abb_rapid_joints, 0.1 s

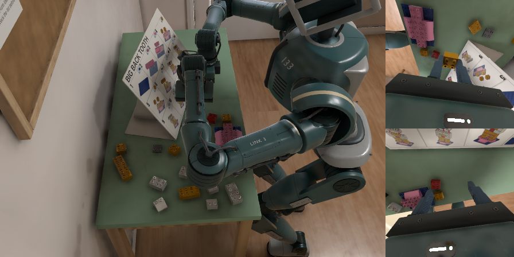R joints 81 34 -79 121 -94 98 77, 355 -92 827, 0 1 -100, 14 -99 -1, 83. L joints 93 36 -83 117 96 -85 -5, 379 63 880, 3 -19 -98, 100 6 1, 30. Torso joints 257. Base. Camera 268 843 1694, 10 -65 -76, -99 -12 -3
T_ROB_R: MoveAbsJ [80.5,34.4,-79.1,121.1,-93.6,98.4,77.4], vmax, fine, tool0;
T_ROB_R: g_MoveTo 83.4;
T_ROB_L: MoveAbsJ [93.1,36.0,-83.2,117.4,96.4,-85.3,-5.0], vmax, fine, tool0;
T_ROB_L: g_MoveTo 30.4;
Set_torso [256.7];
Set_base [0.0,0.0,0.0];

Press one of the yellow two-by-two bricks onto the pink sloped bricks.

T_ROB_R: MoveAbsJ [80.5,35.3,-79.1,121.0,-93.7,98.5,76.5], vmax, fine, tool0;
T_ROB_L: MoveAbsJ [92.6,33.8,-84.8,128.4,93.2,-82.9,11.6], vmax, fine, tool0;
T_ROB_L: g_MoveTo 19.4;
Set_base [-0.1,0.0,0.0];
